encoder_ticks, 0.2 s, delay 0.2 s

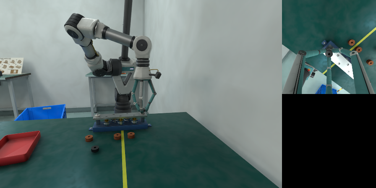R joints 151 23 -125 102 126 -71 150, 660 -83 85, 0 0 -100, 0 -100 0, 23, tips 0 -17 199, 15 9 200, -16 9 200. Torso joints 119. Base. Camera 1295 -349 329, -90 37 -24, 38 93 0
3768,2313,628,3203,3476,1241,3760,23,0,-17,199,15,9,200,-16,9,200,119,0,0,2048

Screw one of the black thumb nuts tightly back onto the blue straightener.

3692,2362,736,3210,3397,1164,3141,29,0,-21,199,18,10,200,-18,11,199,119,0,0,2048
